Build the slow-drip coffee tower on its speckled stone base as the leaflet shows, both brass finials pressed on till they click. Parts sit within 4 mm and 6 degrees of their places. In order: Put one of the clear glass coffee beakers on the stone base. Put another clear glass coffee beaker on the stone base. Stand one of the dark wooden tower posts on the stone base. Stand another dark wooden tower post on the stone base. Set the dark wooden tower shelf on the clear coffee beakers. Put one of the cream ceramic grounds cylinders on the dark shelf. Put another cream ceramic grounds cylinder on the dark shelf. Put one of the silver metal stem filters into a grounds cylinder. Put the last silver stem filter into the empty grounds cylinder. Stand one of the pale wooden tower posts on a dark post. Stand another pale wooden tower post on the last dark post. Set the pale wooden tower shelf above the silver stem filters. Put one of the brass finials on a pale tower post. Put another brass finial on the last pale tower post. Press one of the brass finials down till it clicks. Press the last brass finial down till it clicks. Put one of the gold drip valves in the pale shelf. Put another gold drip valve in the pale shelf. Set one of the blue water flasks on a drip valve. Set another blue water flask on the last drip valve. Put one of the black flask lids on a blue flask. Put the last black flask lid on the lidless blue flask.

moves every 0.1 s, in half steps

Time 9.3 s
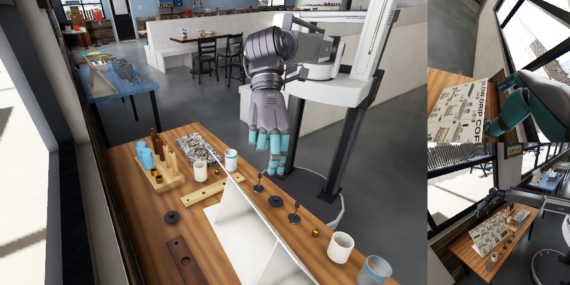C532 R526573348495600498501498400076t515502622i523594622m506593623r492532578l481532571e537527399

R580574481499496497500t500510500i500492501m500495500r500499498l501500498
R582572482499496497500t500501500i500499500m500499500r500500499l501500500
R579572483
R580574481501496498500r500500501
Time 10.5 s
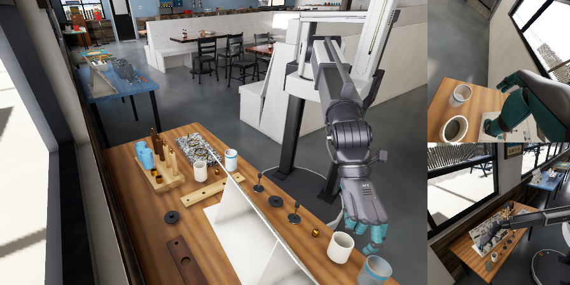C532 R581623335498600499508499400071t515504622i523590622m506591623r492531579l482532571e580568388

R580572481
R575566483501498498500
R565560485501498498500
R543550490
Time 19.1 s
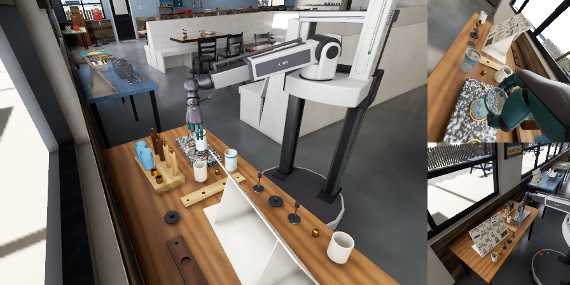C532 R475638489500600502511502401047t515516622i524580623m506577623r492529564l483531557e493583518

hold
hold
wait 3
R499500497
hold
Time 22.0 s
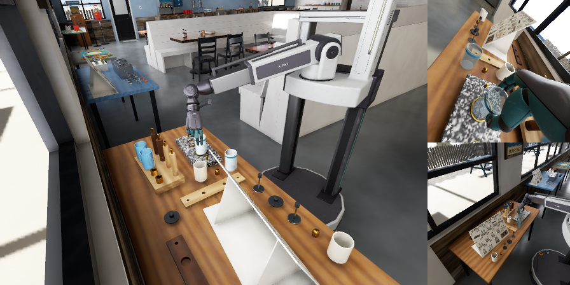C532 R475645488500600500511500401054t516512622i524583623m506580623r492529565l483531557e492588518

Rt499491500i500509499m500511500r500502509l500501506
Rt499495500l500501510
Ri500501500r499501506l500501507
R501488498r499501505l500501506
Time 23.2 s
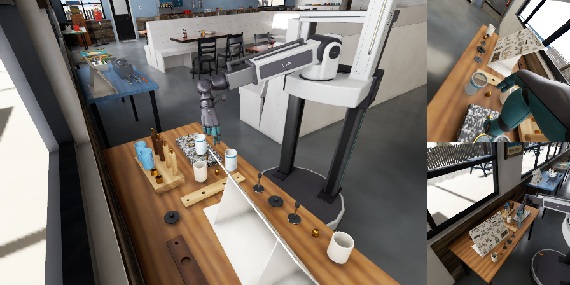C532 R496635473500600500521500402072t515504622i524591622m506591623r491531578l482532570e510579506

R583518443498488499500
R564518455498492499500
R535524473498496499500
R514524489
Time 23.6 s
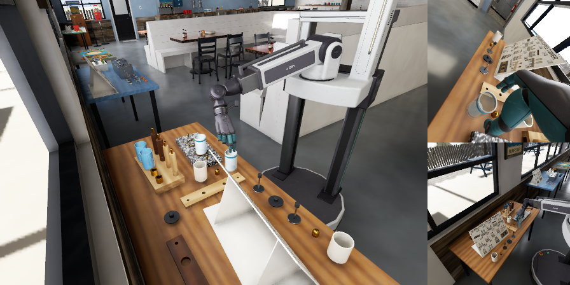C532 R510640464500600499527499404072t515504622i524591622m506591623r491531578l482532570e522583498

R502512496501498498500
R498502499
R498500499500500500500
hold
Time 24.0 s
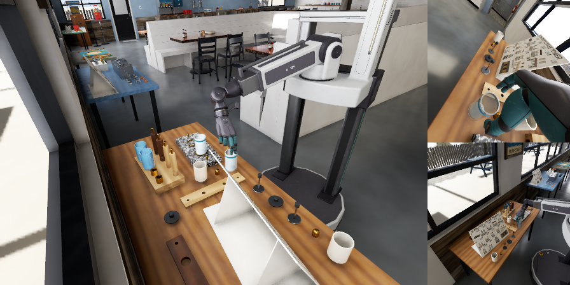C532 R511641463500600500528499404072t515504622i524591622m506591623r491531578l482532570e522584497

hold
R499524497
R499546493t500502500i500495500m500498500
R498550495t500505500i500492500m500495500
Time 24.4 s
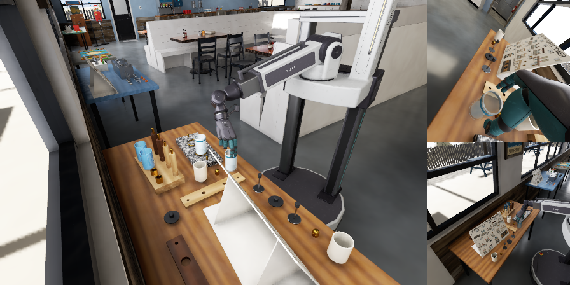C532 R511646463500600499528499404071t515504622i524590623m506591623r491531578l482532570e521588497

R499540497t500508500i500493500m500491500
R500522500t500510500i500493500m500490500
Rt500502500m500499500
Rt501505500i499493501m500499500r500499497l501500498
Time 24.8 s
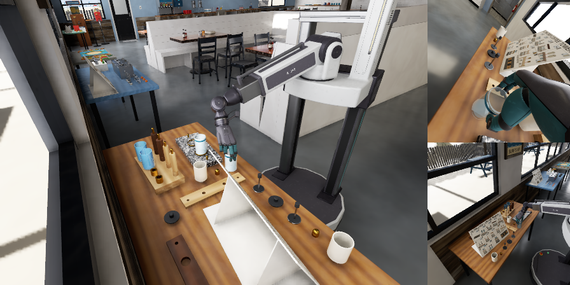C532 R511651463500600499528499404053t515513622i524581623m506582623r491531578l482532570e521593497

Rt501510499i499492500m500497499r500499496l502499496
R498502499t501514498i499491500m500494499r500499496
Rt501514498i499488499m500492499r500499496l502499496
Rt501515497i499486499m500493499r500499496l501499496
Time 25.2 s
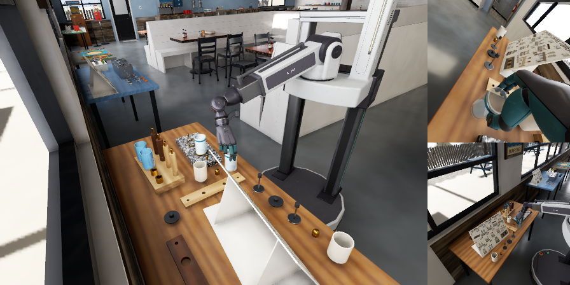C532 R511651463500600499528499404049t515515622i524580623m506579622r492530575l483531566e521593497

Rt501516497r500499496l501499496
Rr500499496l501499496
Rr500499496l501500497
R498498499r500499496
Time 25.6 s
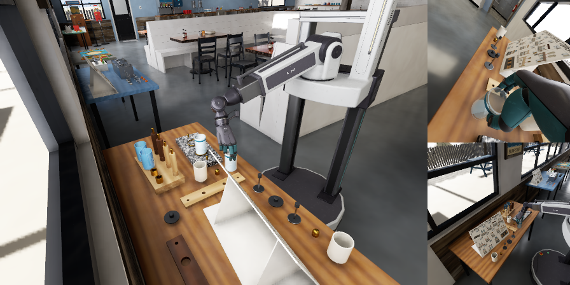C532 R511651463500600499528499404048t515515622i524579623m506577622r492529570l484530560e521593497

R498482499r500499496l500501498
R498460499
R500428500500504500500t503517496r500500496l500501499
R500402500500508500500
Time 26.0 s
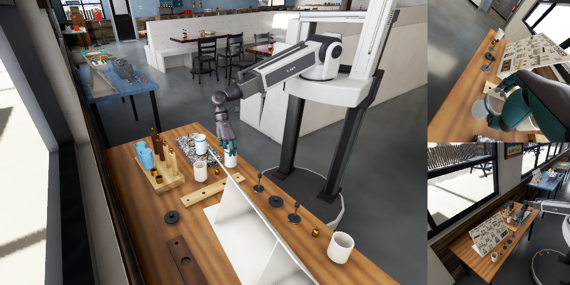C532 R511643463500600499527499404048t514515622i524578623m506577622r492528567l483531558e522585497

R497390501500510500500
R492390507500510500500r500500497l500500499
R474402525500510500500
R452422543501510498500
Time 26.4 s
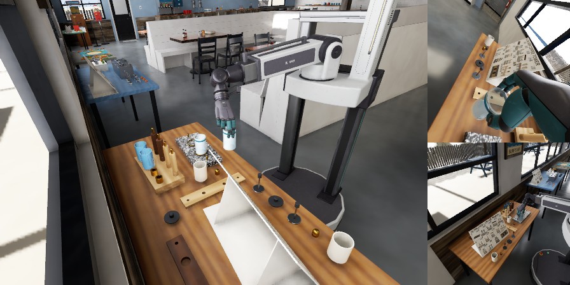C532 R509620465499600499519500402048t515515622i524579623m506577622r492528565l483531556e523567500

R433456561501510498500
R420486572500510500500
R415502579500510500500
R415506579500512500500
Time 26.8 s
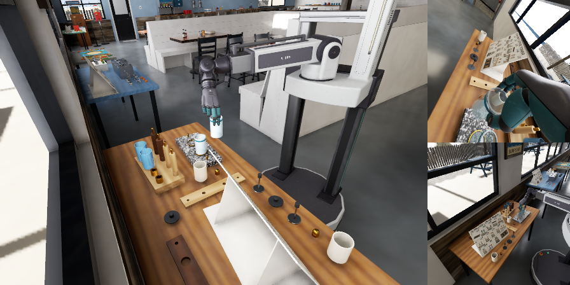C532 R495614478500600499513499401048t515515622i524579623m506577622r492528564l483531556e511562512

R415508579500512500500
R416510577502510501500
R416512577502510501500
R419516576502510501500
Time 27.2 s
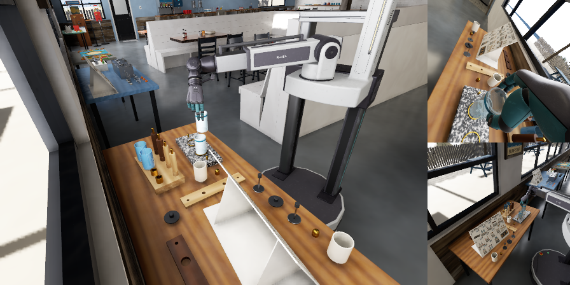C532 R476616497500600499504499400048t515515622i524579623m506577622r492528564l483531556e496564527

R427540567502510501500
R440564555502510501500
R464582534501510503500
R482586514501510503500
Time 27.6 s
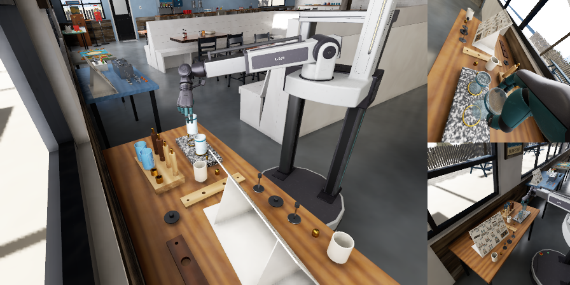C532 R464626509500600499498499400048t515515622i524579623m506577622r492528564l483531556e485575537

R496572503
R501550498
R502526496
R499508497
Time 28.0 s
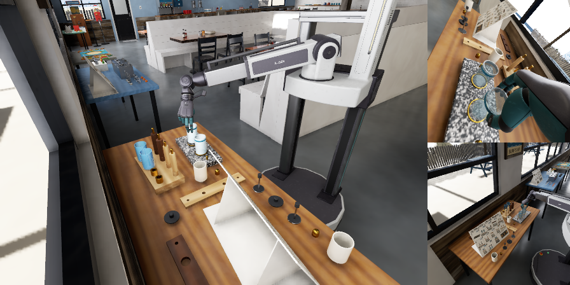C532 R463640510500600499494499400048t515515622i524579623m506577622r492528564l483531556e485585538

hold
hold
R501504498503502499500
R502508496
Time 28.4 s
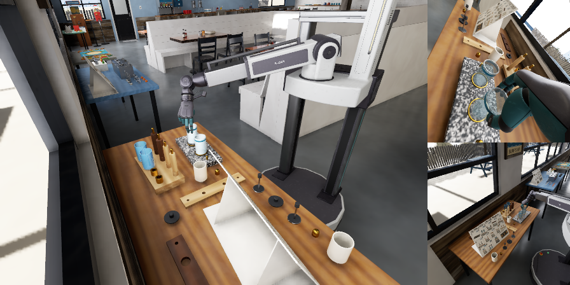C532 R463641510499600500494500400048t515515622i524579623m506577622r492528564l483531556e486585538

R502510496501500498500
R501512498
R500512500
R498510499
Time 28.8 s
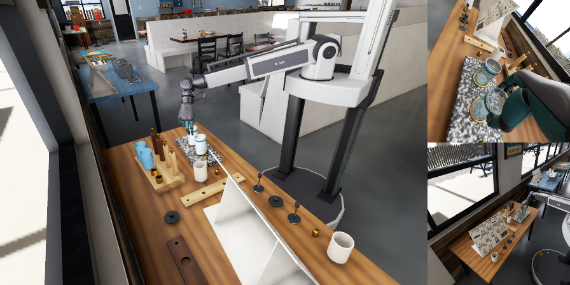C532 R463644510500600500494500400048t515515622i524579623m506577622r492528564l483531556e486587537

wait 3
R501502498t502509499i499493500m500498500
Rt499500500i500501500m500501500r500500501
Rt500499500r500500499
Rr500500499
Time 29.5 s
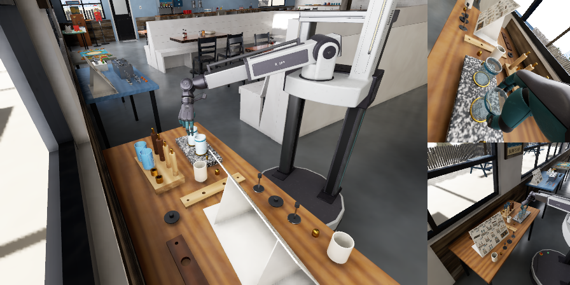C532 R463644510500600500494500400051t515513622i524581623m506579622r492528564l483531556e485588537

Rt500499500i500501500m500501500r500500499
R498500499t500499500
Rt500495500i500505500m500505500r500500501l500500501
Rt501492499i500508499m500509500r500501505l500501505
Rt501492499i499509499m500510500r500501505l500499508
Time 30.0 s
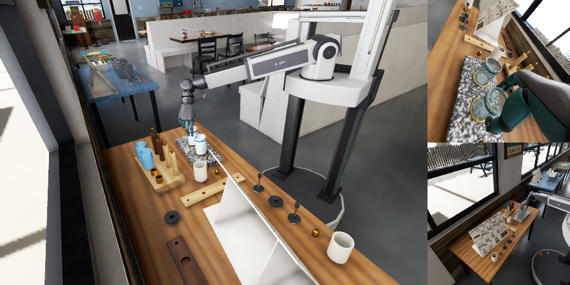C532 R463644510500600500494500400061t515509622i525585623m506584622r492528566l483531557e485588537

Rt500495500l500501507
Rr499502507l500499506
R501490498r499502506l500502508
R501474498r499502506
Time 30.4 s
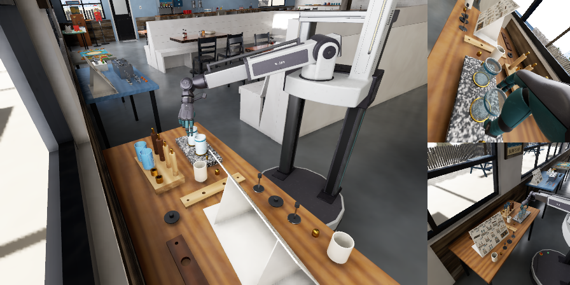C532 R463644510500600500494500400072t515504622i524591622m506590622r492530575l482531566e485587537

R488458492501502503500t500503500i500492501m500496501
R465448481502508505500t500506500i500491501m500492501l500501502
R442448468500514509500t500510500m500489500
R425454457500518513500t500510500i500496500m500495500
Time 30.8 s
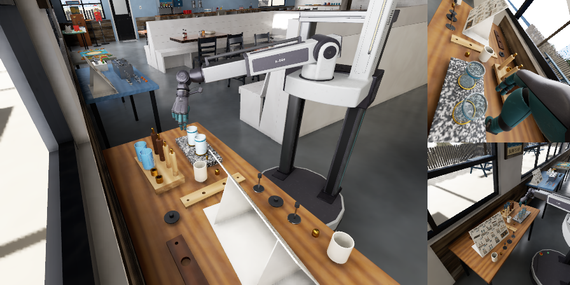C532 R454632506495600501486500401056t515511622i524583623m506581623r491532578l482532570e482578534

R416460453502520514500t500508500m500495500
R413462451504520515500i500498500
R414460449503520517500t500499500i500497500
R414460449503520517500t500499500
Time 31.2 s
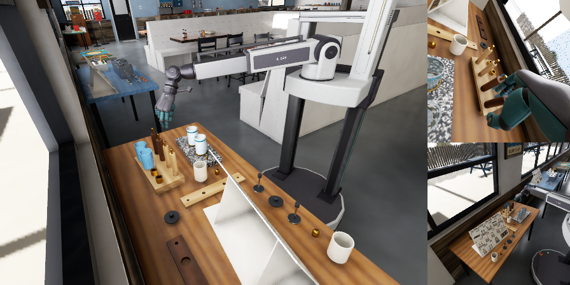C532 R436624496486599505472501404048t515516622i524580623m506578623r491532578l482532570e473571524

R419462452503520517500t500501500
R425466457504518515500t500501500i500501500m500499500
R442480468503514512500t501508499i500498500m500496499r500499497l501500499
R468502480503508508500t500499500i500502500m500500499r500499500l500500501
